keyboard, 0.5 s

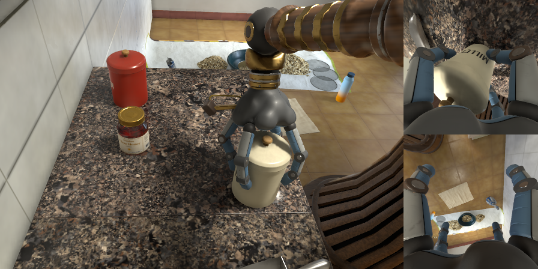R 325 289 1263, -10 100 2, -57 -7 82, 195, tips 0 -110 179, 109 0 179, 0 109 179, -109 0 179. L 152 488 437, 7 92 -38, -81 27 52, 97, tips 0 60 178, 58 0 178, 0 -56 178, -58 -1 178. Camera 554, 4 67 74, 100 -6 0

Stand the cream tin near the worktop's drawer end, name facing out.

L> a8 r39 w16 e10 x15
